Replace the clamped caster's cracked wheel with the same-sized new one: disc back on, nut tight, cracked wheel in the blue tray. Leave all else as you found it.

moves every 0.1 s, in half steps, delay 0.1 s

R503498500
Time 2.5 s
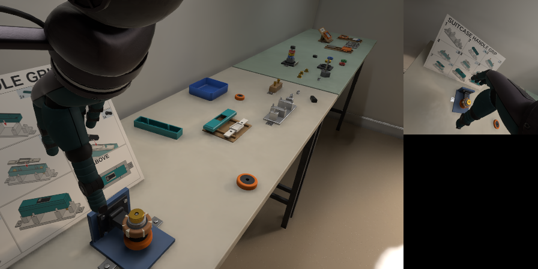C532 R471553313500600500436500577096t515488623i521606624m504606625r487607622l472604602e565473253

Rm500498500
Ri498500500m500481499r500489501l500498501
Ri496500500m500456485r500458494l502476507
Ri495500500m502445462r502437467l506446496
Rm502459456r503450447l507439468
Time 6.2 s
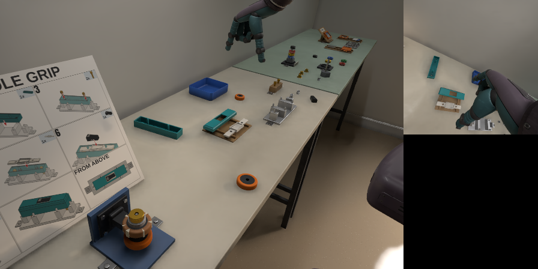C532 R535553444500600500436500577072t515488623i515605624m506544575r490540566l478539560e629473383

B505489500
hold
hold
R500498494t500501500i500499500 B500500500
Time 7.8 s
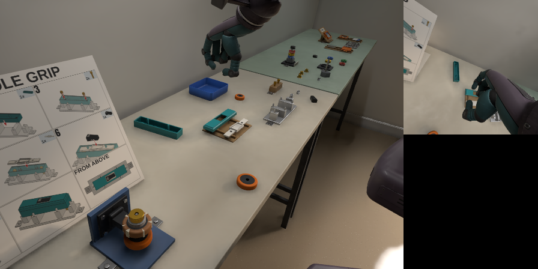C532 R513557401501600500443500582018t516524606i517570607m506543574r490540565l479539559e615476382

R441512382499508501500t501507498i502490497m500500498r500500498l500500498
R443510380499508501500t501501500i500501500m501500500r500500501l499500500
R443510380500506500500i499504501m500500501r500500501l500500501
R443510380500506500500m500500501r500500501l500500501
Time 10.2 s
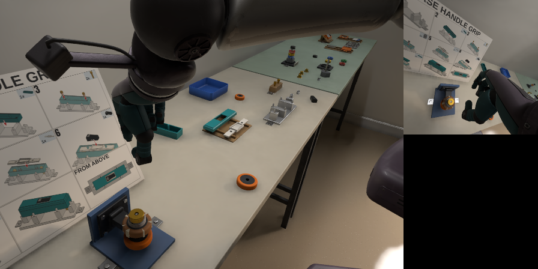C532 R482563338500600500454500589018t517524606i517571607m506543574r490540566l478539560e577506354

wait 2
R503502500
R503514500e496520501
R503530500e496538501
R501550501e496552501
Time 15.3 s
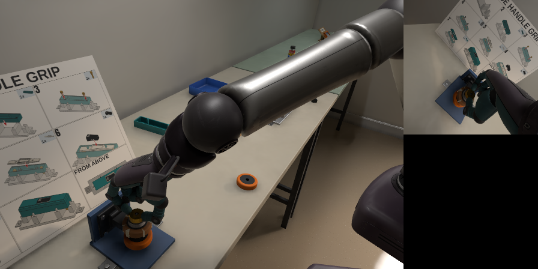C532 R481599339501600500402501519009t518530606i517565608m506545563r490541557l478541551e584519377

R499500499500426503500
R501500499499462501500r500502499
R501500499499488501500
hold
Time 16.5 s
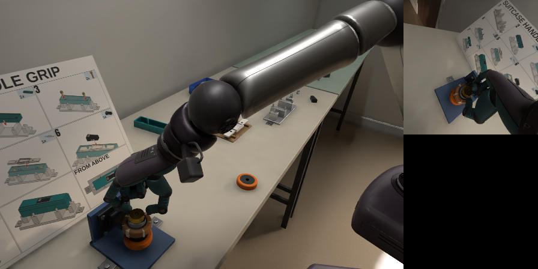C532 R483600343500600499401500510014t518527607i517567608m506545563r490543556l478542551e587516378

R540498492501548501500m500498507l500499503
R524498490501534501500m500498507r500498507l501498506
Ri500500499m500500506r500500504
Rm500500505r500500502l500500503
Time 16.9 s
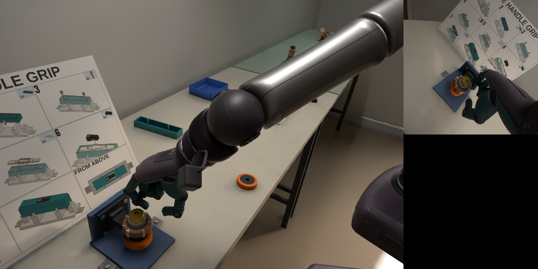C532 R489600343499600500406499535013t518527607i517567608m506543571r490541562l479539557e590514372

Rr500500502l500500502
Rr500500502
Rr500500502
R503498500t500505500i501495500r500499502l501500501
hold
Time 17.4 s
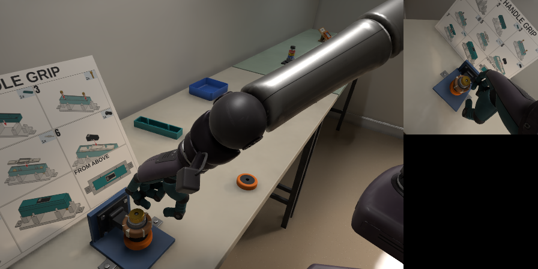C532 R489599343499600500407499536013t518527607i517567607m506543574r490541565l478539559e590514372

R504498499i500495500
Ri500495500
R504498499t500501500i500495500
R506498500t500502500i501495500
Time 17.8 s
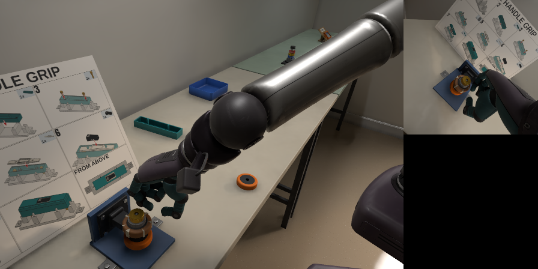C532 R489599343499600500407500536005t518532607i518561608m506543574r490540566l479539559e591514372

R504498493t500503500i501495500
R502498479t500504500i501495500
R483498480i500495500
R459498495t500503500i500496500
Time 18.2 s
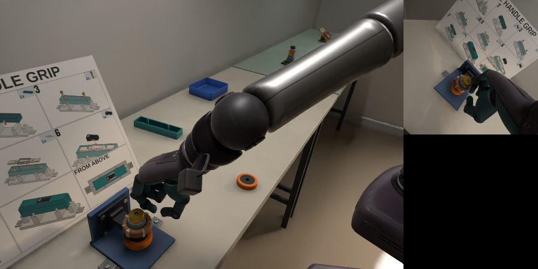C532 R489599341499600500407499536000t518536607i519554608m506543574r490540566l479539559e590514370

R435498513499500499500t499503500
R419500517t500503500
R433498517t500504499
R470500521t501502498i500498499e479518515
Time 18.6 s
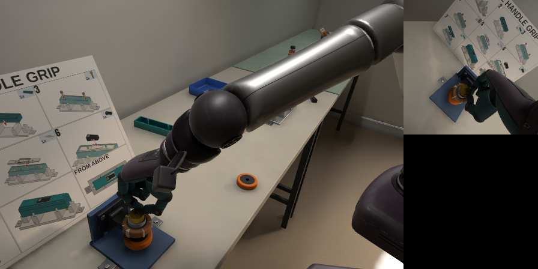C532 R478599344500600500407501536000t514537607i519551608m506543574r490540566l479539559e582521371

R525498515t504507496i501494497m500500498r500501498l500500499e517484514
R578498494t504511494i502490494m500500497r500500497l500500497e551456506
R592496475t502512493i502490493m500500497r500500497e558454494
R567496460t502512494m500500497r500500497l501500497e536472485
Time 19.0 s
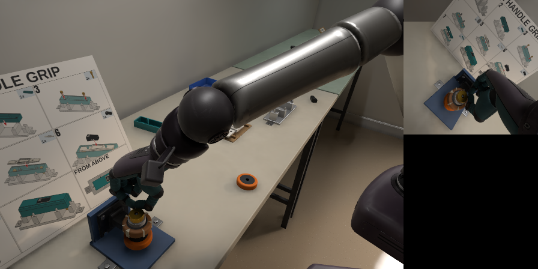C532 R483599344500600499407500536000t517539606i520549607m506543572r490540564l479539557e588516373

R516498471m500500497r500500497l501501498e503500486
R469500494m500500497r500500497l501501498e472522494
R438500510t502507496i501495496m500500497r500500497l500500498e453540501
R418500516t501501499i500500499m500500497r500501497l500500498e442550503
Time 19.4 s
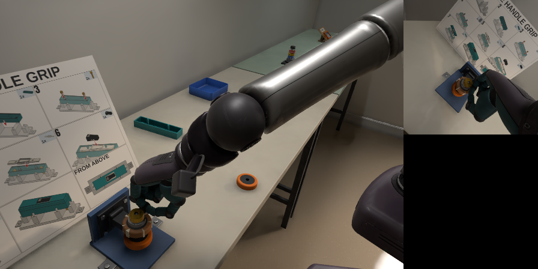C532 R486599341500600500407500536000t517540606i520550607m506543568r490540560l479540554e586517371

R432500519m500500497l500500498e452542505
R469500519t501503498i500497498m500501499r499502499l500501499e479518510
R525498515t503508496i501494496r499501500l500501500e517484509
R578498494t503511494i502491494m500501500r500501500e551456501
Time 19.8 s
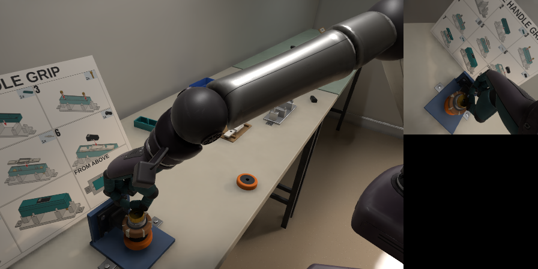C532 R477600345500600499407501536000t516540605i519550607m507544565r490541558l479541552e582521373

R591496473t503511494m500501499r500501499l500501499e557452492
R567496460t503511494i502490494m500501498
R516498471r500501498
R468500495l500500499
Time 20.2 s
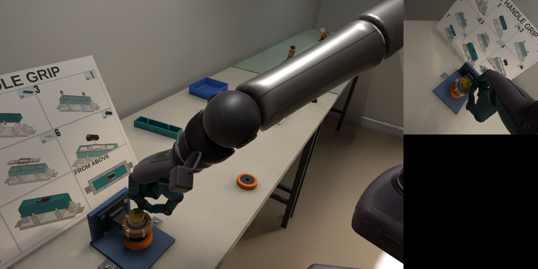C532 R489599341500600500407500536000t516540606i519550607m507545564r490543557l478542552e589515371

R436500512t502507496i501495496m500501497r500501498l500501498
R419502517t502502499i501500499r500501498
R433500517t502501499m500499500r499500500l501500500
R470498521t502503498i501497498m500498504r500499503l501498503
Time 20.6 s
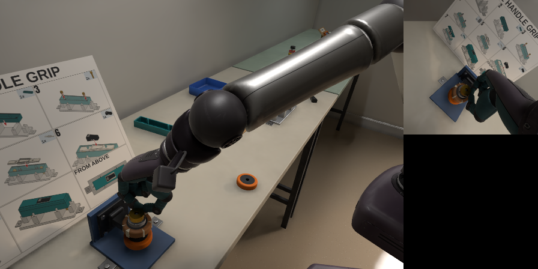C532 R479599343500600500407500536000t515539606i520550607m507546561r490543555l478543550e582521372

R525496515t504508496i501494496
R576496496t503512494i501491494m500500502
R590496475t503511494i501491494m500501499r500500499l500501499
R566498461r500501498
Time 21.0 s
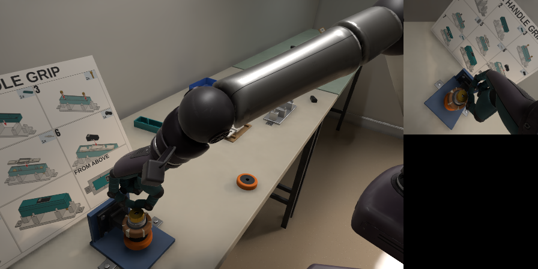C532 R483599344500600499407500536000t516541605i521550607m507544565r490542558l478541553e588516372

R516500471
R469500494i502490494m500500499
R438500510t503506497i501495497m500501497r499501498l500501498
R419500517t502501499i500499499
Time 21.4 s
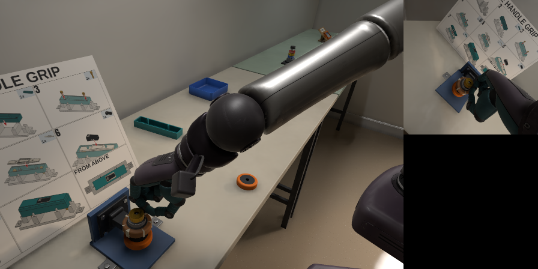C532 R486599342500600500407500536000t516540606i519550607m507545563r490543556l478542551e586517371

R433498517t502500499i500500499m500500501r499500500l501500500
R470498521t502503498i501497498m500498504r500499503l501498503
R525496515t504509496i501494496m500498504r500498504
R576496496501500501500t504512494i502491494m500500502r500499501e551458506
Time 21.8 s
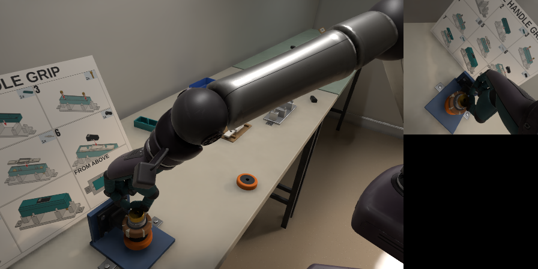C532 R478600345500600499407501536000t516540605i521550607m507544565r490542558l478541552e582520372

R590496475m500501499r500500499l500501499
R567498460t503511494r500501498
R516498471i501490494m500500498
R469500494i502490494
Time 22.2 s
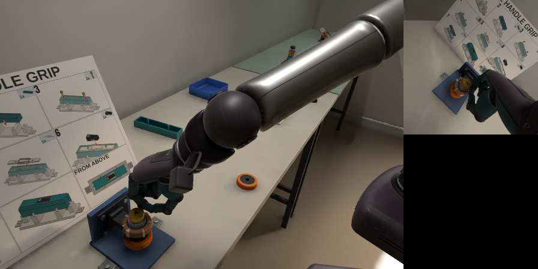C532 R489599341500600500407500536000t515540605i520550607m507545564r490543557l478542551e589515371

R436500512t503506497i501495497m500501497r500501498l500501498
R418500516t502501499i500500499m500501497
R433498517i500501499m500500501r500501500l501500500
R470498521t502501499m500499504r500499503l501498503
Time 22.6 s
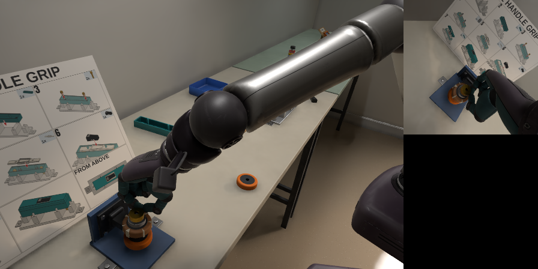C532 R478600344500600500407500536000t515539606i520550607m507546561r490543555l478543550e582521372

R522498515t503505497i501496497m500499505r500498504l501498504
R571496498t504510495i502492495r500499502l501499502
R584496486t503511494i502491494m499500500r500500499l501500500
R567498486m500500498r500501498l500501498
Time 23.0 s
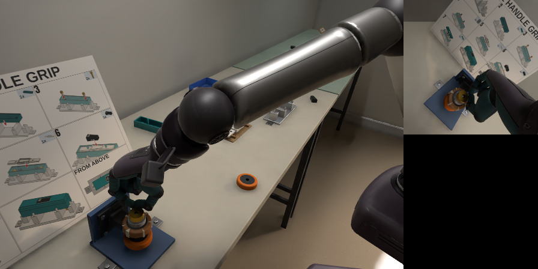C532 R483599344500600500407500536000t516540605i519550606m507545566r490542558l479541553e587516372

R536500491i502490494
Rt503511494m500500498r500501499
Rt502506497i501494497m500501497r500501498l500501498
Rt501501499i500499499r500501498
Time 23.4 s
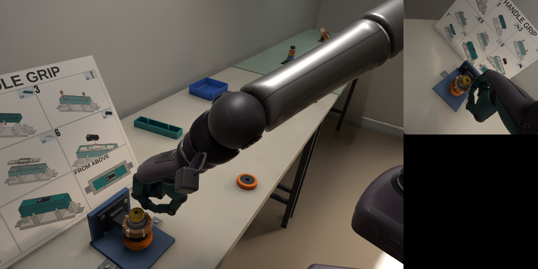C532 R489600343500600500407500536000t517540606i520550607m506545563r490543557l478542551e590514372

Ri501500500m500500501r499500500l501500500
Rm500499503r500499502l501499503
R501498499t501501500m500499505r500498504l501498503
R499496487l501499503
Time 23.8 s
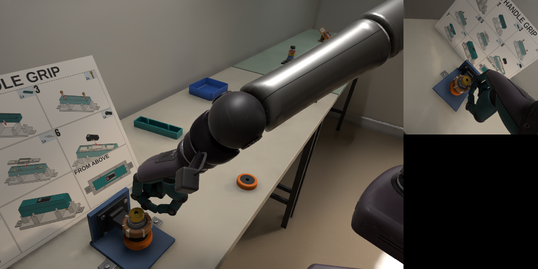C532 R489599343500600500407500536000t517539605i520551607m506544565r490542558l479541552e590514372

R492496477m500500503r500499502
R473498484t501501499r500500501
R453498501r500500501l500500501
R436498509
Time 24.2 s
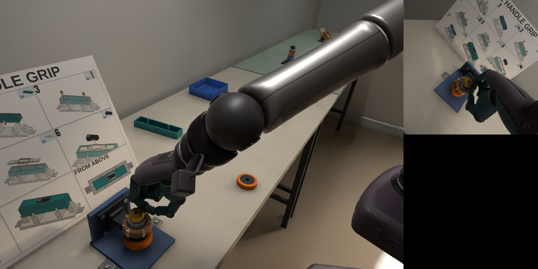C532 R487599342500600500407500537000t517539606i520550607m506544567r490542560l479541554e587517371

R433498512i500498499
R460498513i499500500
R498498518t502506497i500496497m500499501
R548496506t503511495i501493495m500500499r500500499l500500499
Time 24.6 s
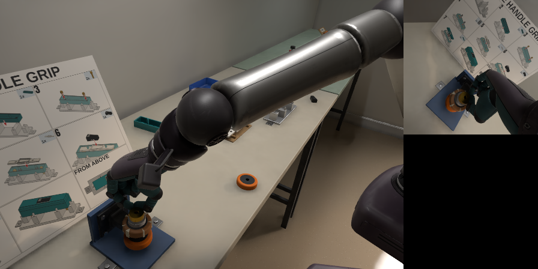C532 R477600344500600500407500536000t515538605i520549607m506544568r490542560l478541555e582521372

R578496489t503512494i502491494m500500497r500501498l500500498
R568496470r500501497l500501498e537470495
R536498465t503512494m500500497l500501498
R490500481m500501498r500501498
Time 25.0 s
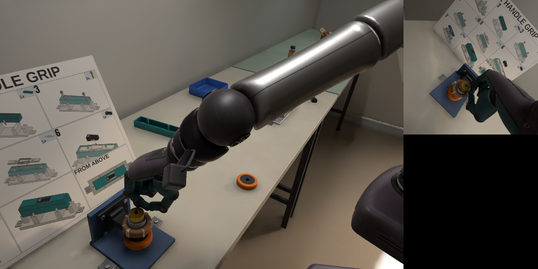C532 R487599342500600500407500536000t516540605i519550607m507544565r490542558l478541553e589515372

R458500502t503509495i502493495m500501497r500501498l500501498
R438500510t502504498i501497498r500501498l500501498
R433500514t502501499i501500499
R460498516m500499502r500499501l501499501
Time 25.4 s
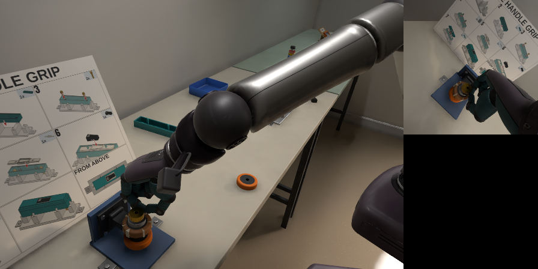C532 R480599343500600500407500536000t515540606i520550607m507545562r490544555l478542550e583520372

R498498521t503505497i501496497m500499504r500498503l501498503
R547496508t504510495i501492495
R576496493t503511494i501491494m500500501r499500500l500500501
R571496484m500501498l500501499
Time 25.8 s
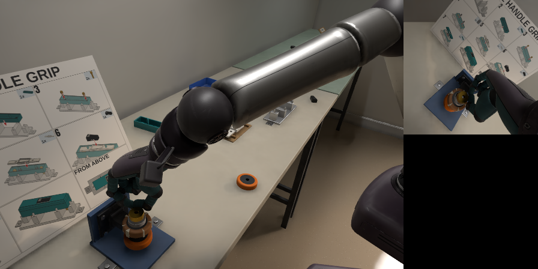C532 R483599344500600500407500536000t516540605i520550606m507544566r490542558l478541553e586517373

R548498487i502491494r500501498
Rt503511494i502490494
Rt503509496i502492496m500500498r500501498l500501498
Rt502504498i501497498m500501497r500501498
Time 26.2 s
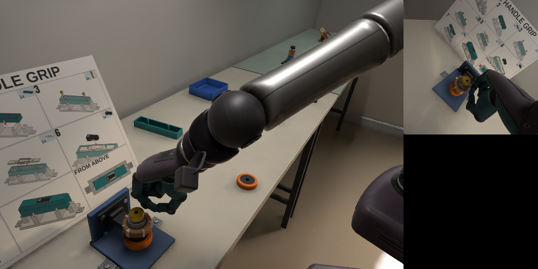C532 R489599343500600500407500536000t516540605i520550607m507545563r490543556l478542551e590514372

Rt502501500i501500500m500500499
Rt502500499m500499502r500499502l501499502
Rt501500499m500499504r500499503l501498503
R500498500500508500500t501499500i500501500m500499504r500499504l501499503
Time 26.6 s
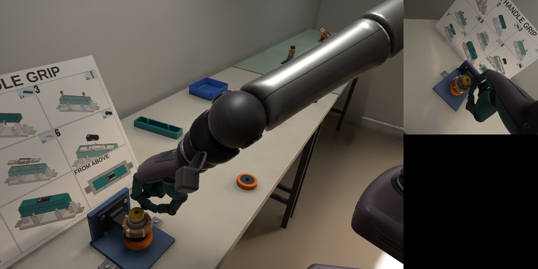C532 R489599343500600500407500536000t517539606i520551607m507545563r490543556l478542551e590514372

R496498499500524500500t500493501i499508501m500499506r500499504l501499503
R492498497500540500500t500487501i498516501m500499508l500499503
R490498498500548500500t499486500i497518500m500499507r500497504l500499506
R490498501500550500500m499500505r500498504
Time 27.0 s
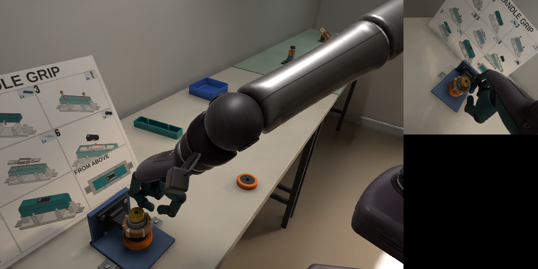C532 R488599343500600500415500552011t517528606i519565608m507543572r490541561l478540556e588517368

R493496504500550500500t500496500i498505500l501499504
R493496501500550500500r500500502
R494496494500550500500
R492496486500550500500i500499500r500501501
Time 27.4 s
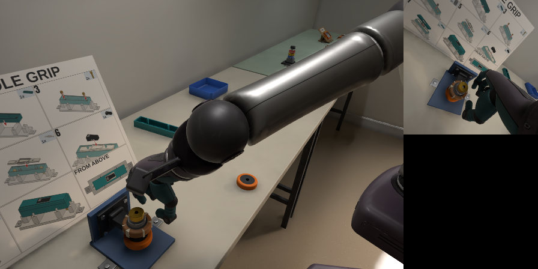C532 R486599343500600499434501575018t517524606i517571608m506543574r490539565l479539560e583522362

R486496480501550501500t500501500r500501501
R482498478500550500500
R479498481500550500500
R485498487500540500500
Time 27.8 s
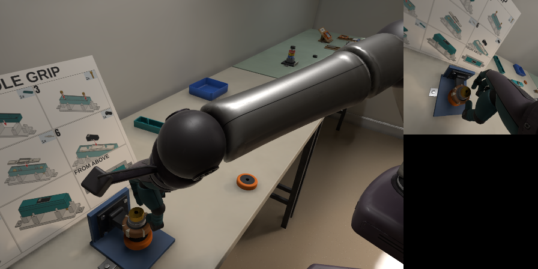C532 R483599340500600499455500590017t517524606i517570608m506543574r490540566l479539560e576532354

R492498494501526499500
R499498499
hold
hold
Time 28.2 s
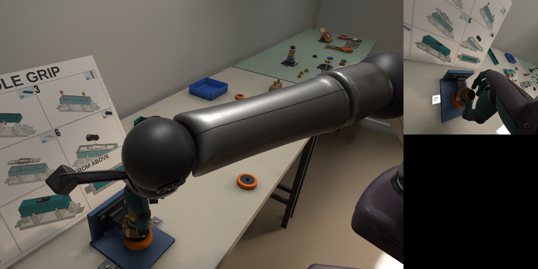C532 R481599339501600500470500595017t517525606i517570608m506543574r490540566l479539560e573538351

hold
Rt501504500i501495500
hold
Ri501494500
Rt499498500i500494500
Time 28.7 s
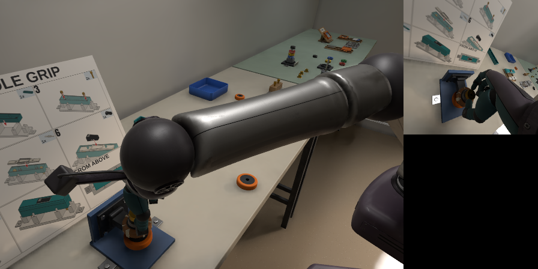C532 R481599339501600500469500595012t517527607i518566608m506543574r490540566l479539560e573538351

Ri500499500
Rt500502499i500497498m500500499r500500499l500501499
Rt500507498i501494496m501500497r500500497l500500497
Rt501506498l501500497
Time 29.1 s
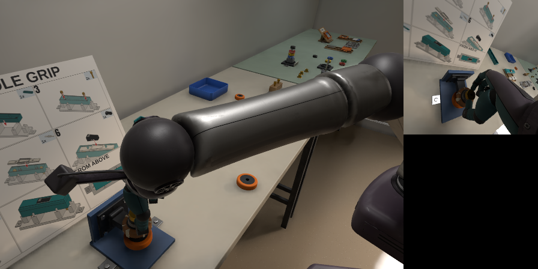C532 R481599339501600500469500595010t517528606i518563607m506543572r490540564l479539558e572538351

R503498500500494503500i501494498m500500497r500500497l501500497
R503498500500482503500t501503499i501495499m500500497r500500497l501500497
R501498501499454501500t500503499m500500497
R500498503500420500500m500500497r500500497l500500498e540426556
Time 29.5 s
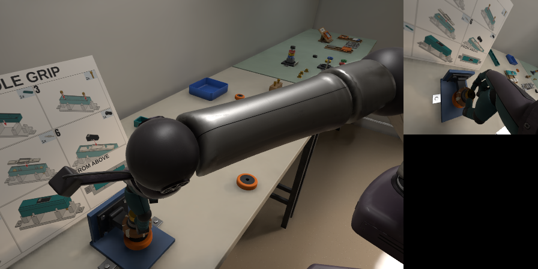C532 R481599339500600500455500589010t518528607i518564608m506543569r491540561l479539555e575534353

R500498503500390500500m500500497r500500497l500500498
R500498503500376500500
R501498501500370500500t499504498i501494497m500500497r499501498l500501498
R501498501500368500500t499505498i501493497
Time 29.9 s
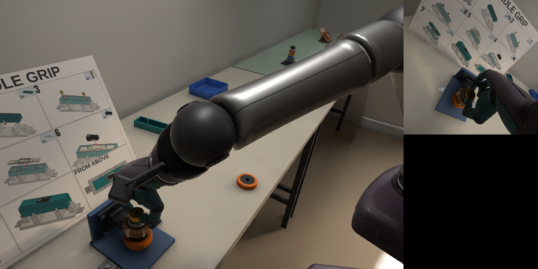C532 R481599339501600500412501547010t518529607i518564608m506543566r491540558l479539553e583521367

R500500500499370501500t499506497i501492496m500501498
R500500500499374501500i502490495m500501498r500501499l500501499e481520641
R501500499499378501500t500507497i502489495
R501498499499380501500m500501499r500501499l500501499
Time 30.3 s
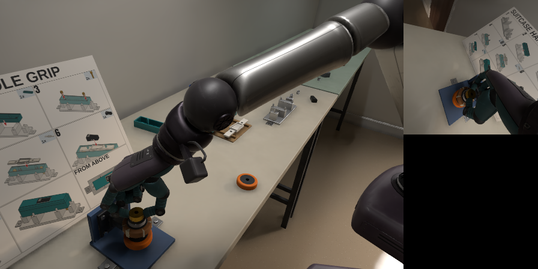C532 R481599339501600501403501475010t517529606i518564608m506544563r490541557l478541552e581522389

R501498499497378500500r500502499l500501499
R501498499497374500500t500507497
R501496499497372500500
R503498500497378500500
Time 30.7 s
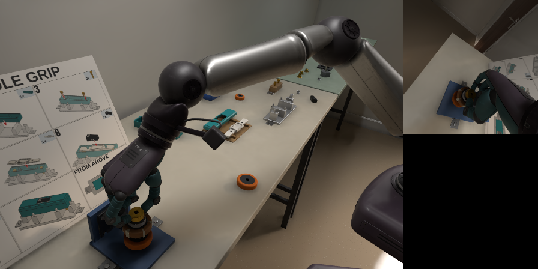C532 R480598338500600501452501412010t517529606i518564608m506545563r490543556l478542551e570540405

R503498500497386500500
R503498500497414500500
R504498501497448500500
R504498501
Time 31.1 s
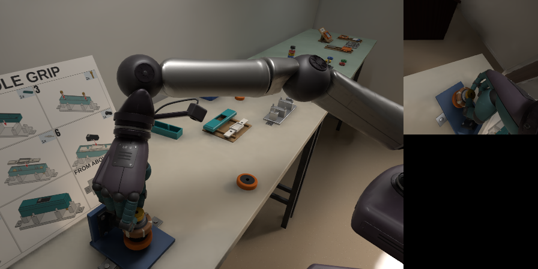C532 R480598338500600500495500400010t518529606i518564608m506545563r490543556l478542551e561555396

hold
hold
hold
R503496500
R503494500
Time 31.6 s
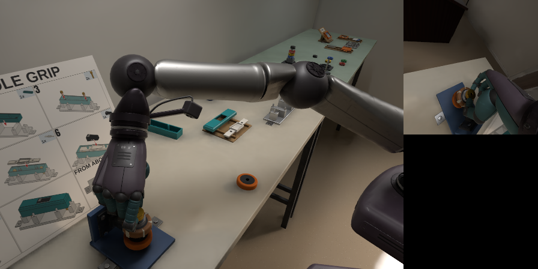C532 R480598338500600499498499400010t517529606i517564609m506545563r490543556l478542551e560556395

R503492500
hold
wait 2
R501496501501508501500t500504498i501494497
R503498503501522501500t500500499i500499500
